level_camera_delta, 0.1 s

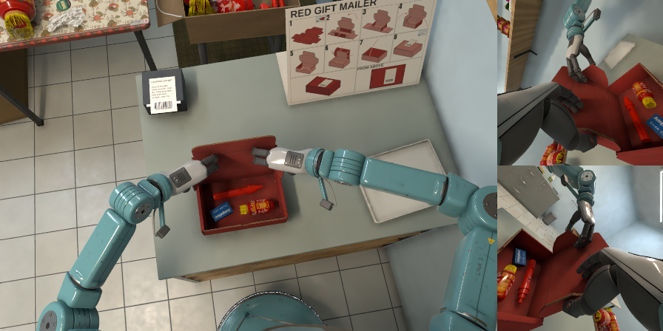R 56 968 315, -26 92 28, -93 -32 19, 59, tips 14 9 124, 21 83 126, 4 83 125. L -114 968 287, 16 93 34, -81 32 -49, 58, tips 14 -10 124, 21 -82 125, 4 -82 126. Base. Camera 1952, 0 95 30, 100 0 0

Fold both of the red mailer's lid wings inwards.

R481499496499504506498t504503501i500500500m499501500 L518499501501496495499t504498500i500500499m499498500 B500500500
